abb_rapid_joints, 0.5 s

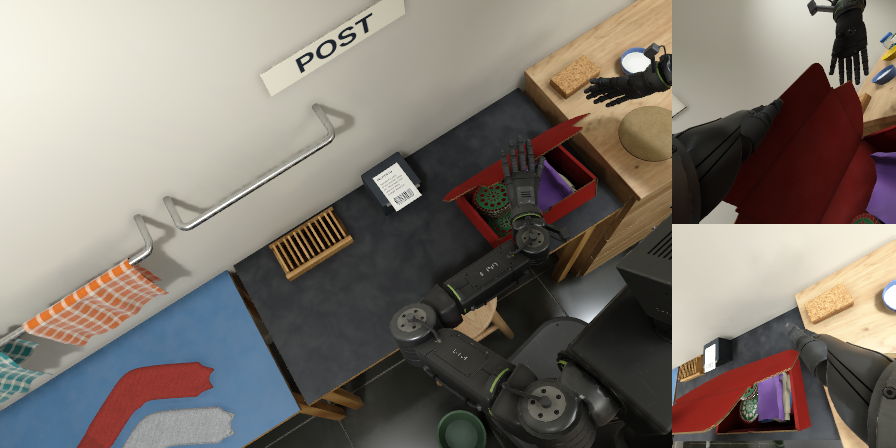R joints 83 97 -109 101 137 -40 40, 417 -394 244, 10 93 -36, 66 -33 -68, 25, tips 47 87 62, 23 121 81, 4 129 85, -15 122 82, -34 104 70. L joints 59 13 -100 110 -22 -60 81, 438 -164 226, 54 -37 -76, -51 57 -64, 25, tips 47 -87 63, 22 -120 82, 4 -129 85, -15 -122 82, -33 -103 72. Torso joints 819. Base. Camera 138 340 1502, 38 -10 -92, -67 -72 -19
T_ROB_R: MoveAbsJ [83.3,96.6,-108.7,100.5,136.8,-40.0,39.9], vmax, fine, tool0;
T_ROB_R: g_MoveTo 24.7;
T_ROB_R: Set_thumb [46.6,87.3,62.5];
T_ROB_R: Set_index [22.7,120.7,81.2];
T_ROB_R: Set_middle [3.7,128.6,85.3];
T_ROB_R: Set_ring [-14.8,121.7,81.6];
T_ROB_R: Set_little [-33.7,104.3,70.4];
T_ROB_L: MoveAbsJ [59.3,13.5,-99.9,109.8,-22.3,-59.7,81.2], vmax, fine, tool0;
T_ROB_L: g_MoveTo 25.2;
T_ROB_L: Set_thumb [47.2,-87.0,62.8];
T_ROB_L: Set_index [22.4,-120.4,81.6];
T_ROB_L: Set_middle [4.0,-129.2,85.4];
T_ROB_L: Set_ring [-14.9,-121.6,82.0];
T_ROB_L: Set_little [-33.5,-103.0,71.7];
Set_torso [819.5];
Set_base [0.0,0.0,0.0];

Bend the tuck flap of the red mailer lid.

T_ROB_R: MoveAbsJ [83.3,96.4,-108.7,100.3,136.9,-40.1,39.8], vmax, fine, tool0;
T_ROB_R: g_MoveTo 24.9;
T_ROB_R: Set_thumb [46.6,87.0,62.4];
T_ROB_R: Set_index [22.4,120.0,82.0];
T_ROB_R: Set_middle [3.8,128.6,85.3];
T_ROB_R: Set_ring [-15.3,121.3,81.5];
T_ROB_R: Set_little [-33.7,104.2,70.8];
T_ROB_L: MoveAbsJ [60.0,13.4,-99.4,110.8,-19.4,-60.7,79.9], vmax, fine, tool0;
T_ROB_L: g_MoveTo 23.5;
T_ROB_L: Set_thumb [46.2,-87.3,62.2];
T_ROB_L: Set_index [22.7,-116.9,85.4];
T_ROB_L: Set_middle [4.0,-129.1,85.1];
T_ROB_L: Set_ring [-15.0,-121.5,82.1];
T_ROB_L: Set_little [-33.8,-102.8,72.1];
